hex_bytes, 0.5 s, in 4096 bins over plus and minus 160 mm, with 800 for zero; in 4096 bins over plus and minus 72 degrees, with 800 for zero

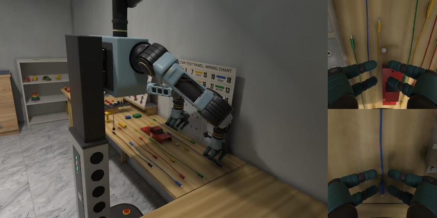R 284 581 958, -2 100 3, 81 0 59, 18, tips 19 -17 109, 19 17 109, -19 18 109, -19 -17 109. L 98 502 1139, 0 100 0, -82 0 -58, 19, tips 19 17 109, 19 -17 109, -19 -17 109, -19 17 109. Base. Camera 593, 2 31 95, 100 -5 0

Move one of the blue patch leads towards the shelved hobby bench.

7FB8038B6800800800D73800800800800800800800800800800800800800800800800800800D6A800800800800800800800800800800800800800800800
